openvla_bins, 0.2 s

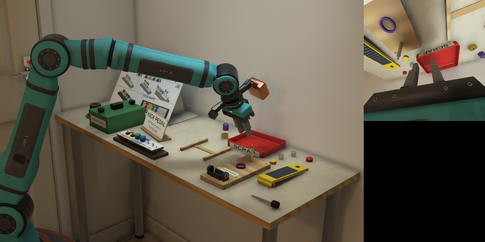R 219 35 1717, 35 75 55, -59 -28 76, 29. Base. Camera 737, -1 -94 -35

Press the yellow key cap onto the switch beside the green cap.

161 138 120 125 118 129 68 128 128 128
